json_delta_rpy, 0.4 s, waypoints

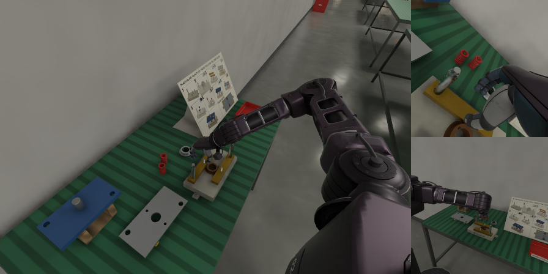R 435 -342 897, -1 1 -100, 100 -5 -1, 41, tips 12 13 104, 20 66 105, 6 66 105, -8 33 55, -18 33 50. Base. Camera 231 115 1493, 28 -67 -69, -90 -43 5

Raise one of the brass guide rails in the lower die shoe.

{"arm": {"position": {"x": 0.1, "y": 1.2, "z": -53.9}, "rotation": {"roll": -0.1, "pitch": 0.0, "yaw": 0.0}, "grip": 0.51, "thumb": {"thumb_x": 0.1, "thumb_y": -0.3, "thumb_z": 0.0}, "index": {"index_x": 0.1, "index_y": 0.2, "index_z": 0.0}, "middle": {"middle_x": 0.0, "middle_y": 0.2, "middle_z": 0.0}, "ring": {"ring_x": -0.1, "ring_y": 0.1, "ring_z": 0.6}, "little": {"little_x": 0.3, "little_y": 0.0, "little_z": -0.1}}, "base": {"forward": 0.0, "left": 0.1, "turn_left": 0.0}}
